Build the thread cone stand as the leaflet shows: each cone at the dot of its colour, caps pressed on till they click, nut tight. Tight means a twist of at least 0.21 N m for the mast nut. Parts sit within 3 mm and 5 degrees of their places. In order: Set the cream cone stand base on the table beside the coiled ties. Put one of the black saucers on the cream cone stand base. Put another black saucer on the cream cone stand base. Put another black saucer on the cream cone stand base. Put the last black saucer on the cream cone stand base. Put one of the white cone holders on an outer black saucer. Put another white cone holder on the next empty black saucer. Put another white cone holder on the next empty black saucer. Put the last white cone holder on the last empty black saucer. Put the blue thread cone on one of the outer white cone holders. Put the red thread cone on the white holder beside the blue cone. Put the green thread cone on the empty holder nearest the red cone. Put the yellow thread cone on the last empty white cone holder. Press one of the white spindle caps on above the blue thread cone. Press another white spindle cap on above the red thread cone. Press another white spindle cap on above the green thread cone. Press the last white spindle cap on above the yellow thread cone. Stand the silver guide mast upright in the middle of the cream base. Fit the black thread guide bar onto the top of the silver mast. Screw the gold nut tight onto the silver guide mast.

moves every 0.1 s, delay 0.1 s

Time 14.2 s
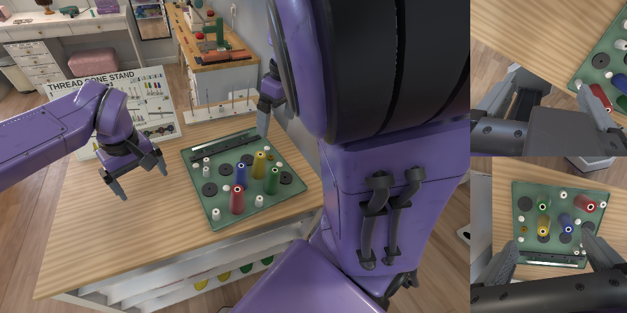C548 R526585355500600500426500433094e517506275 L444605322500600500574500568094e413544245

hold
B505500502
B519500508
B534500515
B542501519
B540501519
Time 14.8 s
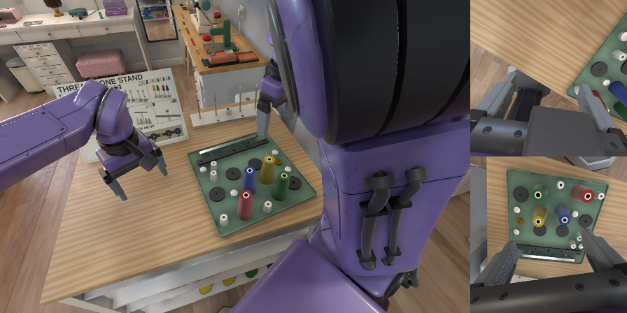C548 R526585355500600500426500433094e518506274 L444605323499600500574500568094e413544245

B529500513
hold
hold
hold
hold
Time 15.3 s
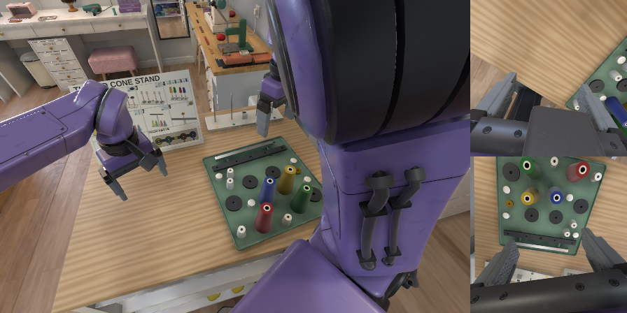C548 R526585355500600500426500433094e516506275 L444605323500600500574500567094e412544245

hold
hold
hold
hold
hold
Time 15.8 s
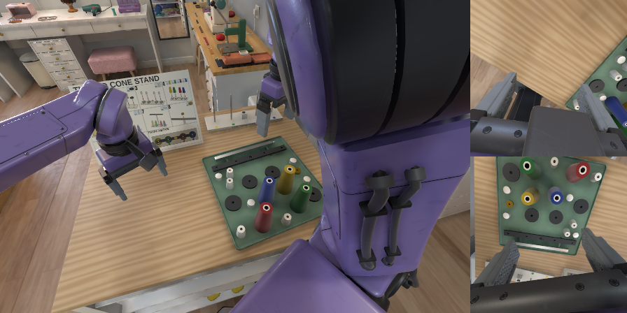C548 R526585355500600500426500433094e517506275 L444605322500600500574500568094e413544245

hold
hold
hold
hold
R500499500
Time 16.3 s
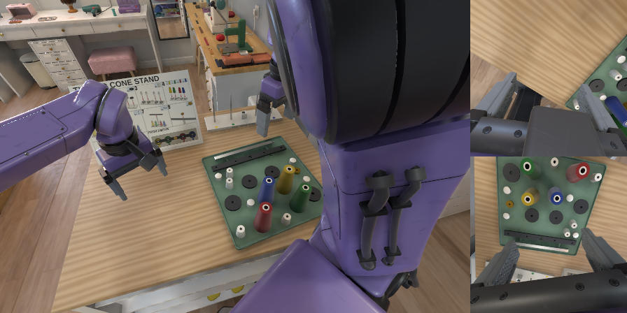C548 R526585355500600500426500433094e517506275 L444605322500600500574500567094e413544245

R496500505501500501500
R490500514503500503500
R483500525506501505500
R476499535508501507500e509498519
R467497545510502510500e513498525
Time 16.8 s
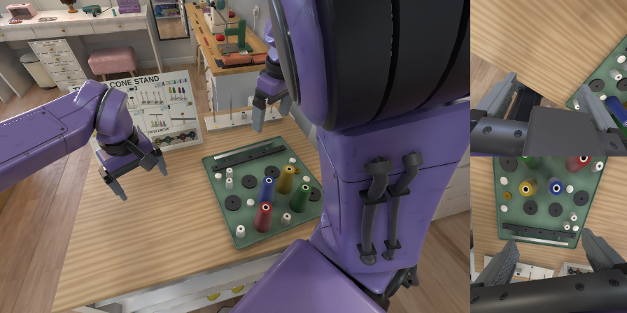C548 R522585360496600504426500433094e517506277 L444605323500600500574500568094e413544245

R459496555512503514500e517498531
R451494562514505518500e518501536
R444493568515507522500e521503541
R438492571514511526500e523507545
R434491571512515531500e526511550
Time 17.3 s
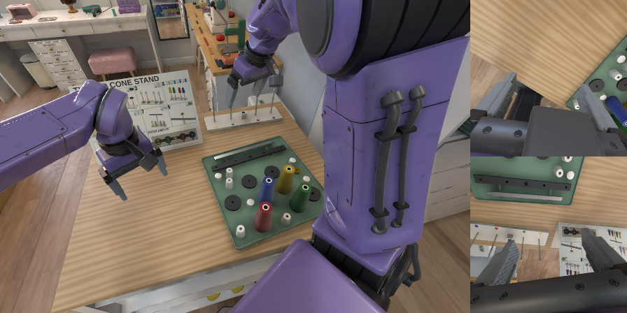C548 R502583386474594523422493438094e524506292 L444605322500600500574500567094e413544245

R433491570509520536500e528517552
R434493566504526541500e531523554
R440494562498532546500e533529554
R449494559492537550500e536535553
R464494558486542553500e538542551
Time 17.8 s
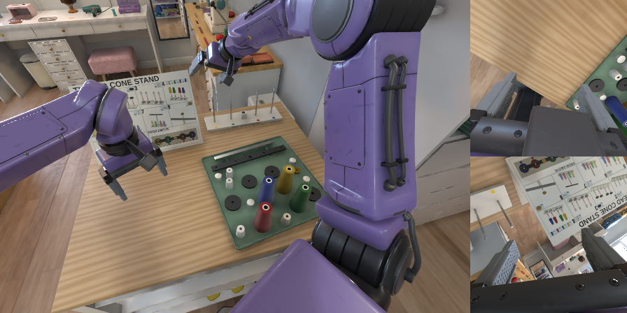C548 R473581415440567545420450467094e534514315 L444605322500600500574500567094e413544245

R480496555480545554500e539547547
R495499550476546552500
R505503540475544548500
R511507528474541542500
R515508518474538537500e530544521
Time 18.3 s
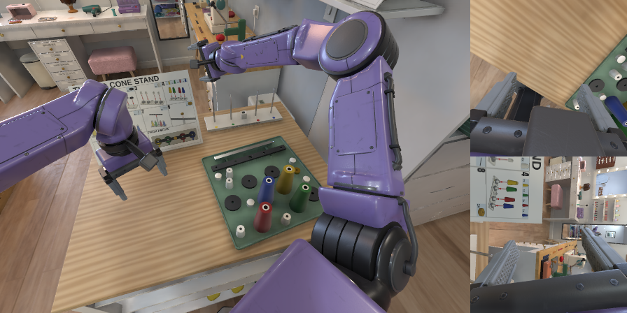C548 R466582436440538571478407530094e548532334 L444605322500600500574500567094e413544245

R519507511474535533500e524539515
R524507506475533529500e522536511
R531507502475532527500e523533507
R538506500475531525500e522528504
R544505498475530524500e522527502
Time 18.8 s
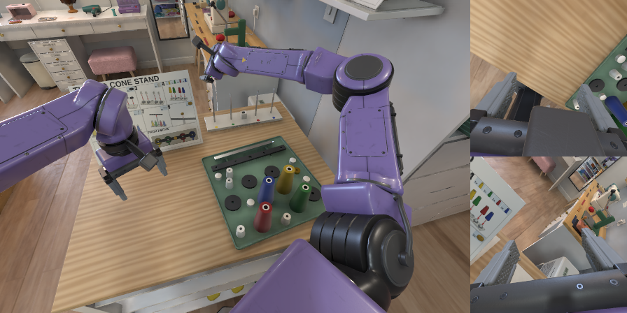C548 R476585440462545581543431558094e559550341 L444605322500600500574500568094e413544245

R547503496476528522500e523525499
R548502494477527520500e521522498
R547501492479525518500e520518496
R545500490481523516500e519516495
R542499489483520514500e518514494
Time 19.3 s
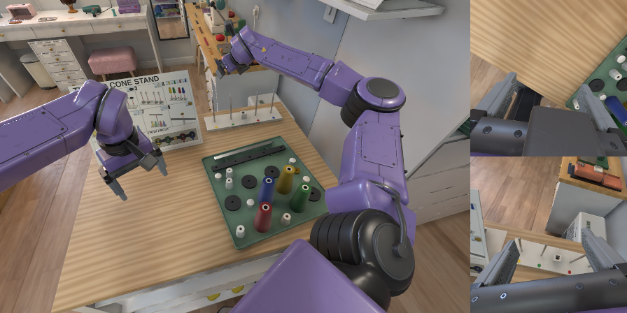C548 R497587438478563574583472549094e569561341 L444605322500600500574500568094e413544245

R538497489485518512500e515509494
R533497489487515510500e512506495
R526497490489512509500e511507495
R520498491492509507500
R514498494494506504500
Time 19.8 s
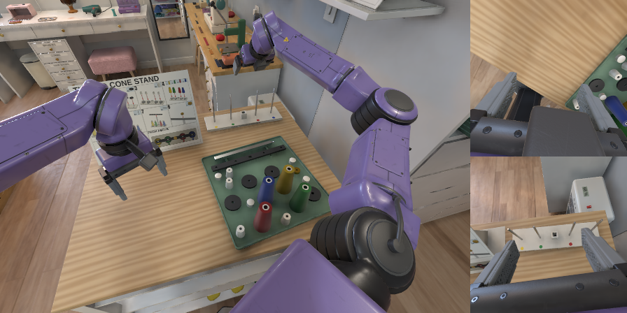C548 R513585434483575564595496530094e576565338 L444605322500600500574500568094e413544245

R507499496497504502500
R503499499
hold
hold
hold
R499511502501500500495 L492500490500498500500
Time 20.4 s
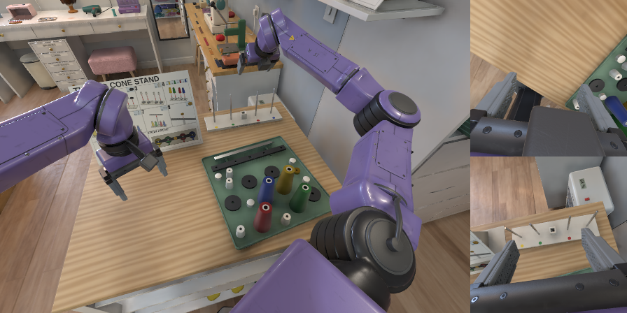C548 R516585433484576562597500525094e578566337 L444605322500600500574500567094e413544245

R498522504502500501489 L483500480500495500500
R498534506502500501500 L471499466500492500500
R497538507503499501493 L462499455500489500500
R497541508504499501500 L457499449500487500500
R497542509504500501494 L455500446500487500500
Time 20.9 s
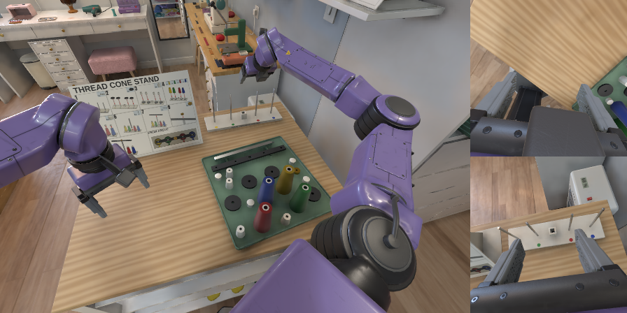C548 R515597435483575564597500526076e579568337 L434605310500600501566500575094e403542235

R498542509504500501500 L455500446499487500500
R498542509504500501493 L456500446499487500500
R498542509504500501500 L456500446499487500500
R498542509504500501494 L455500446499487500500
R498542509504500501500 L455500446499487500500
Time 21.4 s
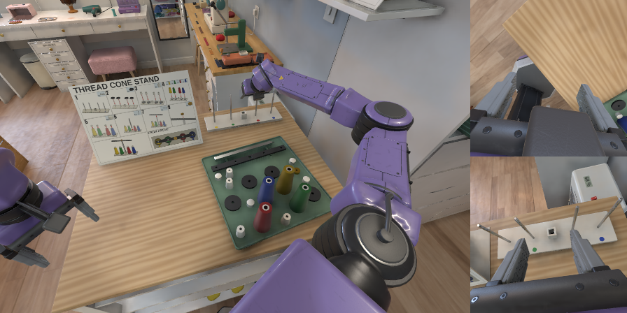C548 R514616439482570569597500525057e579572337 L415605287500600501551499586094e389542210

R497542509504500501493 L455500447499487500500
R497543509504500501500 L455500447499487500500
R498542508504500501496 L456500447498487500500
R498536507504500501500 L460500451498488500500
R499528506503500501500 L465500458499489500500
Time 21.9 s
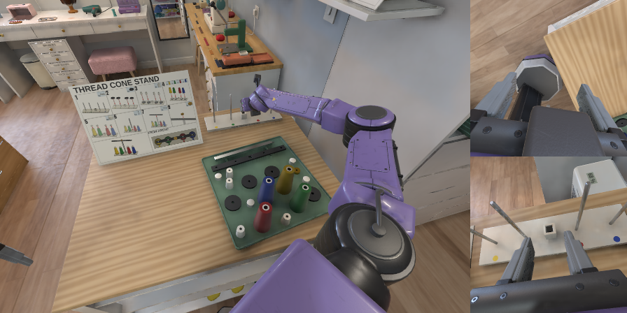C548 R513635443481566572597500525046e574576340 L395605264500600501533499595094e385546182

R499518504 L473499468499492501500
R500510502e497507501 L480499477499494501500
L489500487
L495500494
R500500500
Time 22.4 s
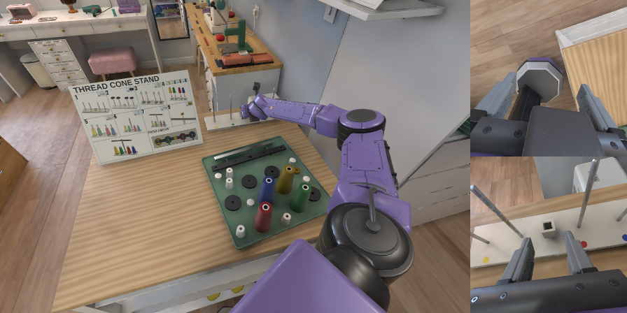C548 R513641445481565574597500525046e572579341 L386605252500600500523500597094e386552168

hold
hold
R498505505
R497510511
R495515517
R494517520
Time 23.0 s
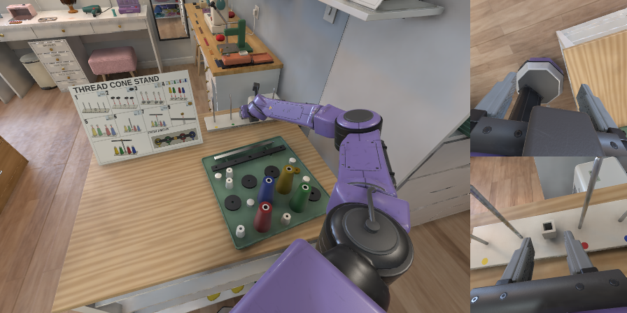C548 R512642446481565574597500525046e570580342 L386605252500600500523500597094e386552168

R494518521501500500500
R494518520
R495516518
R496513515
R498508510
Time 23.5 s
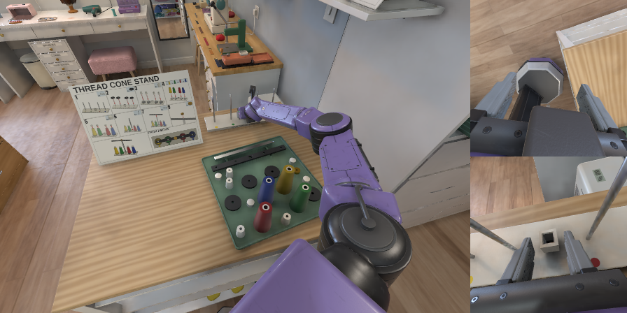C548 R510650455481564574597500525046e557585345 L386605252500600500523500597094e386552168

hold
hold
hold
hold
R500500500500500500460
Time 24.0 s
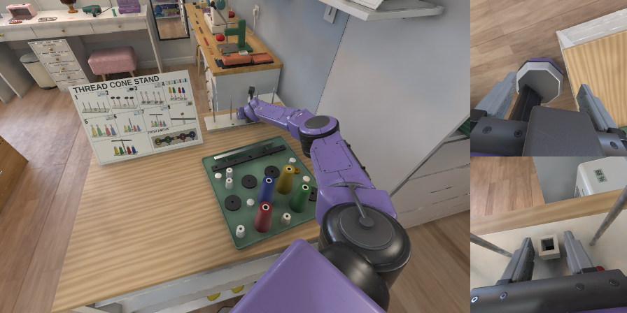C548 R509652457481564574597500525046e552587345 L386605252500600500523500597094e386552168

R500500500500500500460
R499500500500500500474
hold
R499499500
R499498500
R500496500
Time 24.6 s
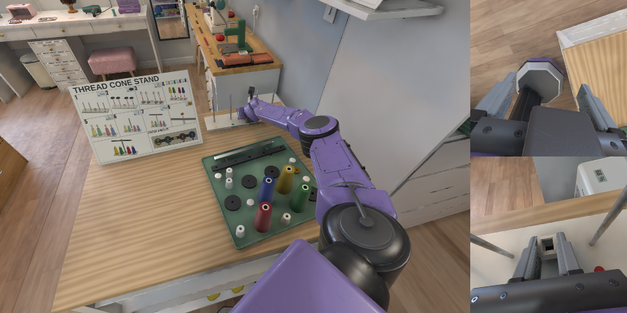C548 R509652457481564574597500525026e552587345 L386605252500600500523500597094e386552168

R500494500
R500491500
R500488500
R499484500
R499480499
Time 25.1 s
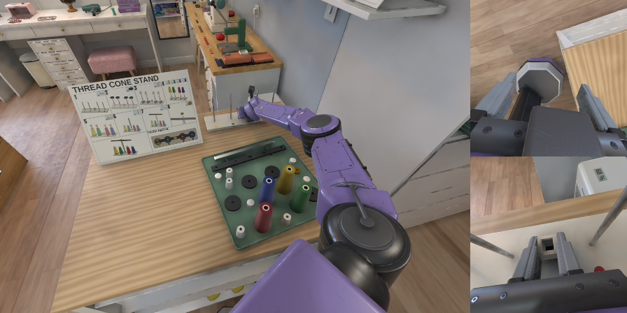C548 R509652456481565573597500525026e553586344 L386605251500600500523501597094e386552167

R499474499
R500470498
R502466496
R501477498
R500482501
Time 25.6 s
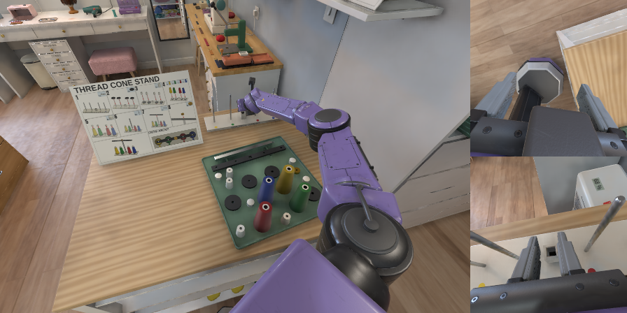C548 R509640458481564575597500525020e556582346 L386605252500600500523500597094e386552169

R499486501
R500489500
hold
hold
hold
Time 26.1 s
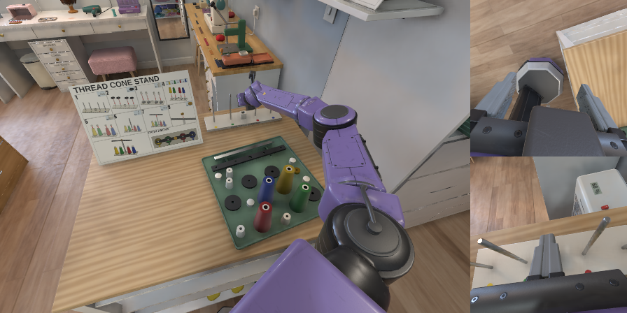C548 R509635458481564574597500525000e558579345 L386605252500600500523500597094e386552168

R500501500500500500540
R500500500500500500540
R500499500500500500531
R500499500
R500502500
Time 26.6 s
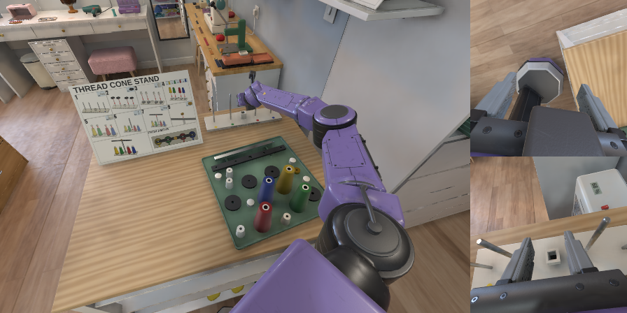C548 R509635458481564574597500525047e558579345 L386605252500600500523500597094e386552168

R500512500
R500522500
R499531500
R499535501
R499534501
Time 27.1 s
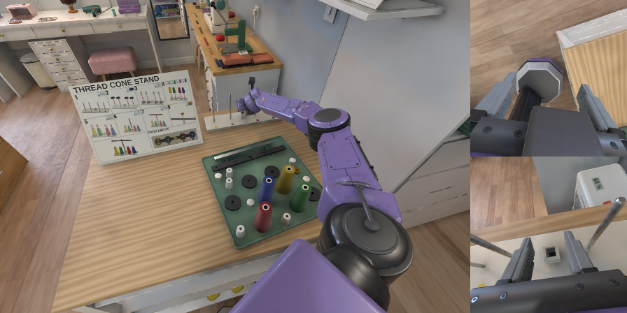C548 R509643458481564574597500525047e556582345 L386605252500600500523500597094e386552168

R500528500
R500517500
hold
hold
hold
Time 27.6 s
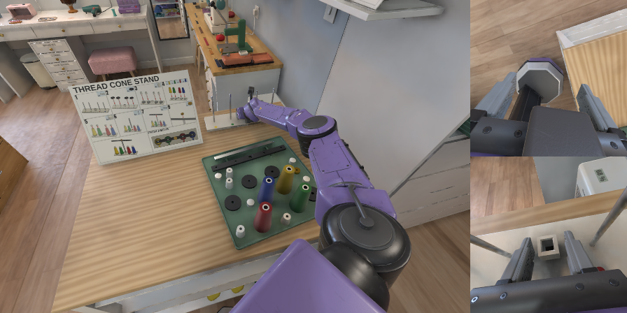C548 R509653458481564574597500525047e551587345 L386605252500600500523500597094e386552168

R500500500500500500460
R500500500500500500460
R500500500500500500474
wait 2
R500499500
R500498500
R500497500
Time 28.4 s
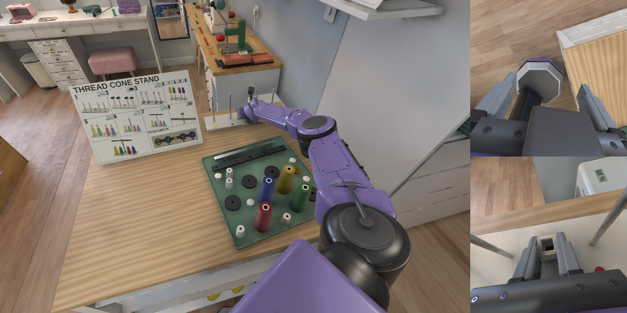C548 R509653458481564574597500525026e551587345 L386605252500600500523500597094e386552168

R500496500
R500494500
R500493500
R500491500
R500490500
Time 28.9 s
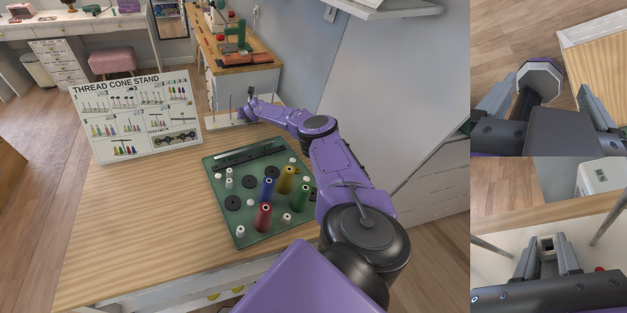C548 R509652457481564574597500525026e552587345 L386605252500600500523500597094e386552167

R500489500
R500488500
hold
hold
hold
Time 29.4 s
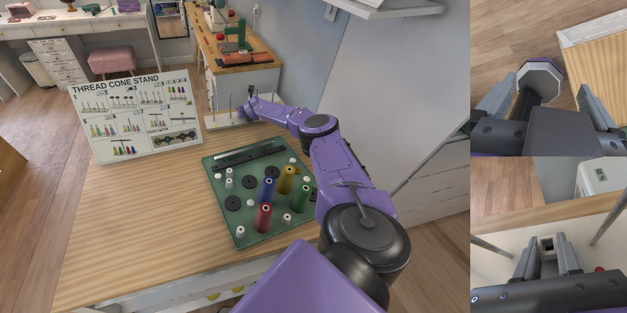C548 R509652457481565573597500525026e552586344 L386605251500600499523501597094e386552167

hold
hold
R500491498
R500489498
R500486497
R501480496
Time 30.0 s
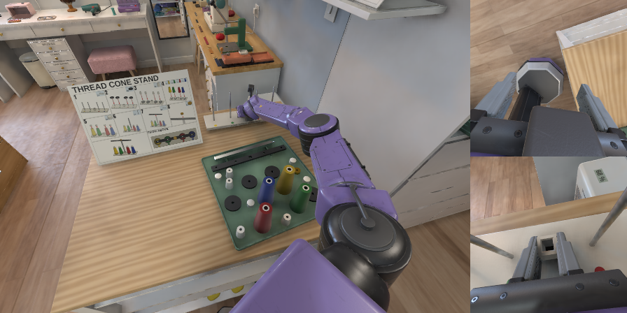C548 R509651457481565574597500525026e552586344 L386605251500600500523501597094e386552167

R501479496
R501478497
R500478497
R500477498
R499477498
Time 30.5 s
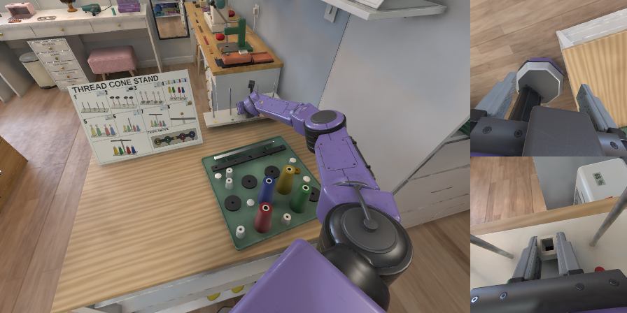C548 R509646457481565573597500525026e555583344 L386605251500600500523501597094e386552167

R499479497
R500481497
R501483498
R501487498
R500488498
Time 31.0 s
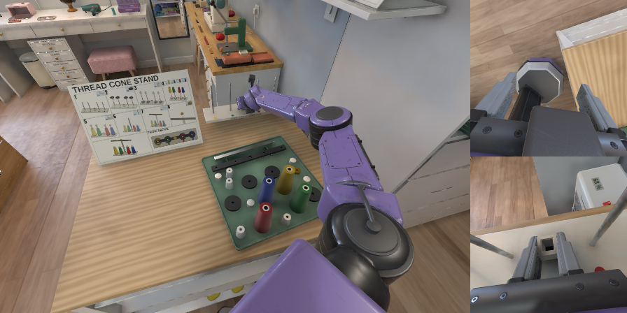C548 R509640457481565573597500525026e557580344 L386605252500600500523501597094e386552167

hold
hold
hold
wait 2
R499491496
R499489495
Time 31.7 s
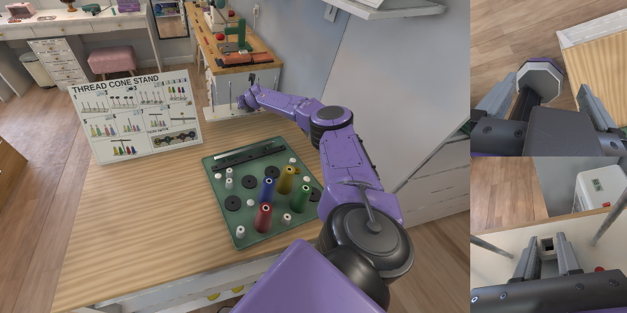C548 R509639457481565574597500525026e557580344 L386605251500600500523501597094e386552167

R500488495
hold
hold
hold
R501492494
R502492489502499500500
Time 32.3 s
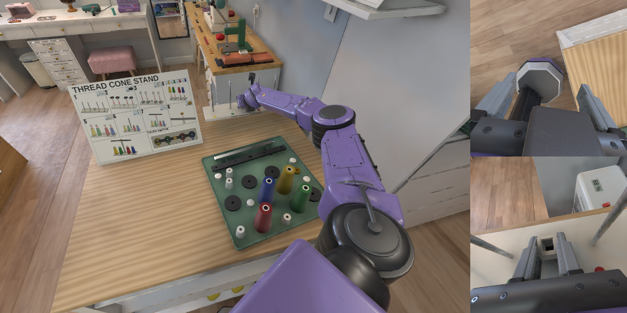C548 R509638456481565574597500525026e558579344 L386605251500600500523501597094e386552167

R504492482502498501500
R507492475502496501500
R509492468501495501500
R511492462501494500500
R511492455501494500500
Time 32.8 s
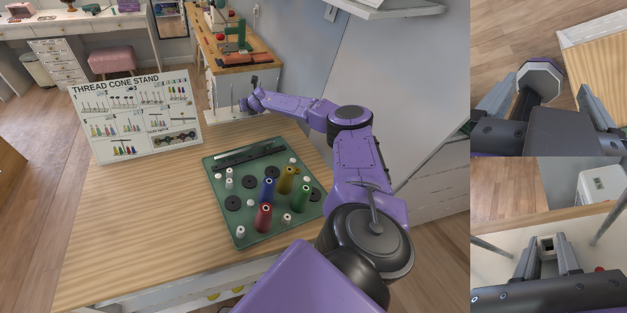C548 R511638449478564573596500529026e568578341 L386605251500600499523501597094e386552167

R509492448501493501500
R504492441502491501500
R498493437501490501500
R487493437501490501500
R477493439501491501500
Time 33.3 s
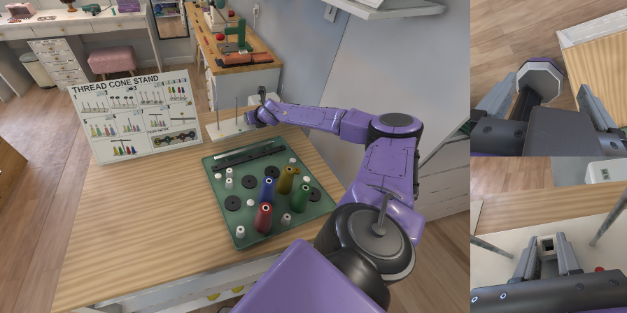C548 R514638427470565570592499540026e587576331 L386605252500600499523501597094e386552167

R465493443501492501500
R457494448501492501500
R449494453501492502500
R446495457501493501500
R444494460501493501500
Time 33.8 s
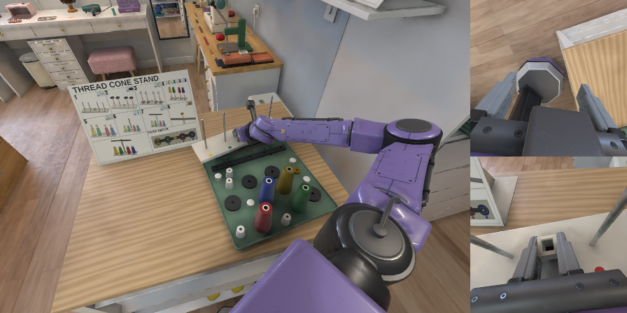C548 R500638405462564567587499550026e591576328 L386605252500600500523501597094e386552167

R444494461501493501500e475502518
R445494459500492502500e473503517
R447495458500492501500e472504517
R449494456500492501500e470503516
R450495455501491501500e469504515
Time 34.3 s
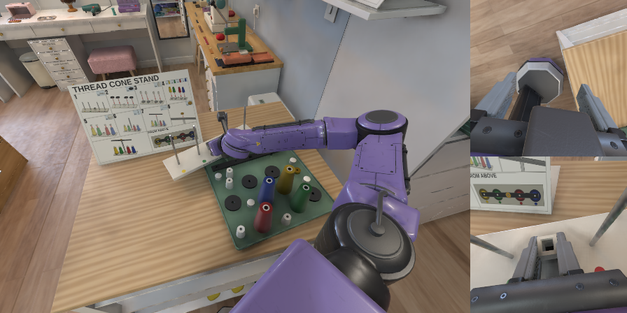C548 R476638388456564563582500558026e579577337 L386605252500600500523500597094e387552167

R452495452501491502500
R454496450501490501500
R458497447500490501500
R461497444500488501500
R466497442500487501500
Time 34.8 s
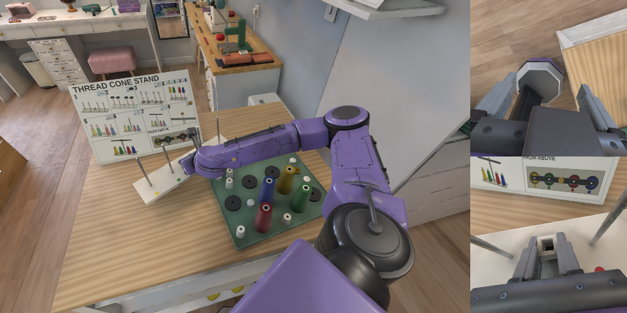C548 R455639368449564557574499568026e563579343 L386605252500600500523500597094e387552167

R470498440501487501500
R475499439501487501500
R478500441501487501500e475507502
R481504447500488501500e477509501
R484507454500490501500e478511500
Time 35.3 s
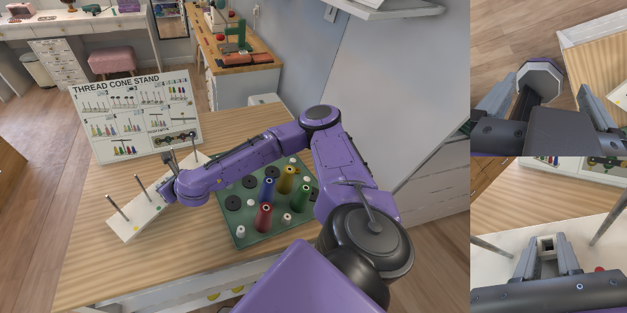C548 R441641343439564546559499580026e550581346 L386605252500600500523500597094e387552167

R488511463500492501500
R492511471500494501500
R496511481501496501500
R499510489
R501508495
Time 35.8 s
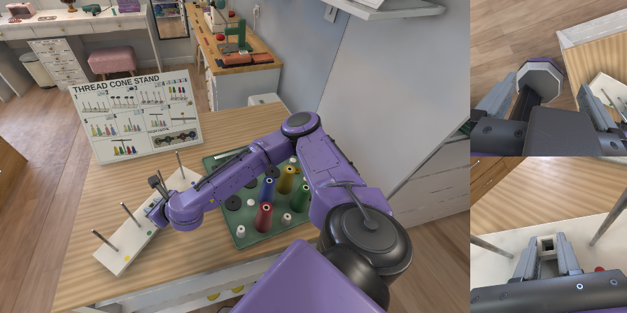C548 R435647328433564538550500587026e542585346 L386605252500600500523500597094e387552167

R502506498
R502503498
R501501498
R501500498
R502500498
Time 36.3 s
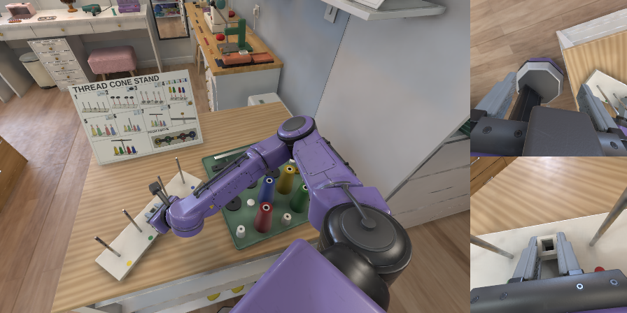C548 R435652327433564538549500587026e540588345 L386605252500600500523500597094e387552167

hold
hold
hold
R502495499
hold
hold
hold
R502495498
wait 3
R500499499500500500516
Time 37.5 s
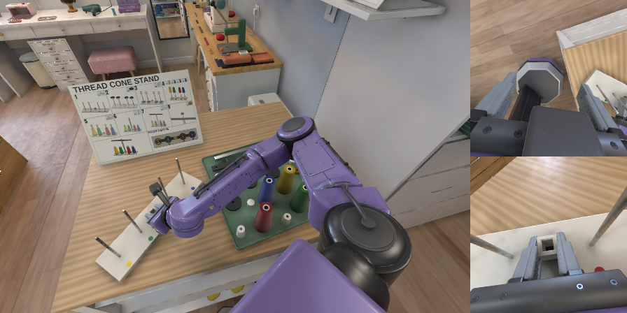C548 R435652327433564538549500587026e540588345 L386605252500600500523500597094e387552167

hold
hold
R502503500
R503500500
R510490496
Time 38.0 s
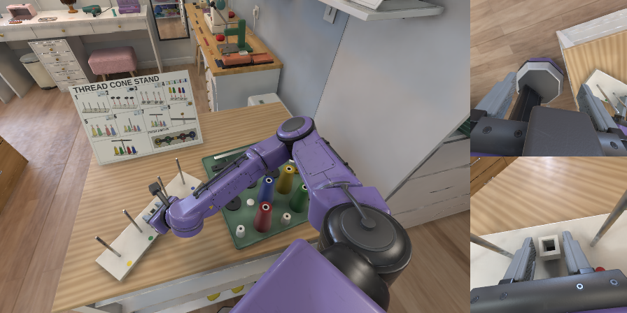C548 R434652327433564538549500587042e540588346 L386605252500600500523500597094e386552168

R518477491
R528463490500497499500
R534457495499493498506
R536461509499487496500
R535471522498482495508
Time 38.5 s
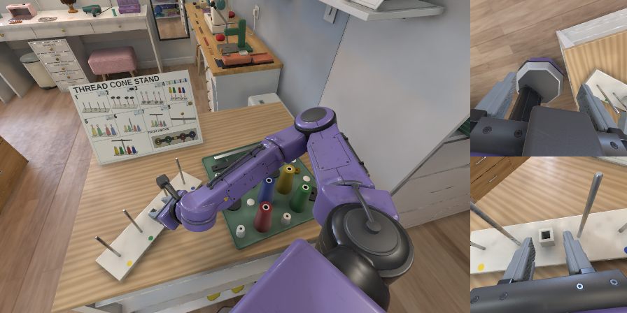C548 R445639325432565534545500589048e549582346 L386605252500600500523500597094e387552168

R532482532498479495500
R531489535498477495505
R533495536498477495500
R537498535498477496504
R543502534499477496500
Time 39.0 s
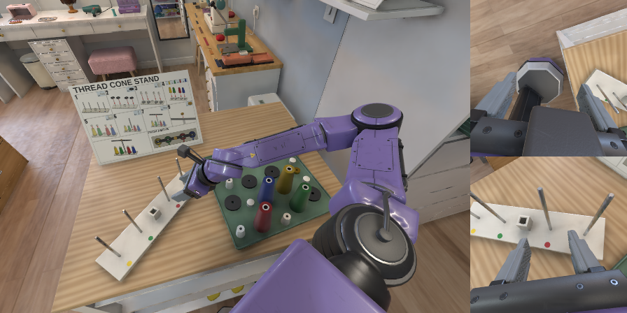C548 R459633339431572510514499599061e577574339 L386605252500600500523500597094e386552168

R548505532499477496504
R553509529500476496500
R557512526500476497504
R561515523500477497500
R563517521500478497504
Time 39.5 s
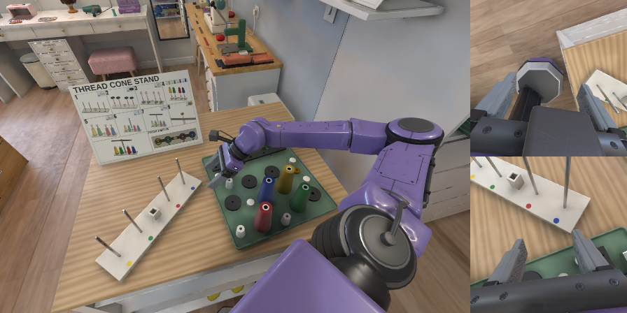C548 R482637352436576487479499598069e591576329 L386605252500600500523500597094e386552168

R564520519500479497500
R561520516500481497500
R551518512500485497500
R537513508501489498500
R522508505
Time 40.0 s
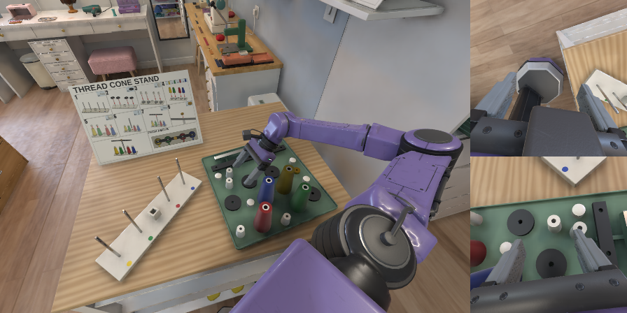C548 R507644359445578471453500588073e597578322 L386605252500600500523500597094e386552168

R511504502500497499500
R505502501
hold
hold
R500500500
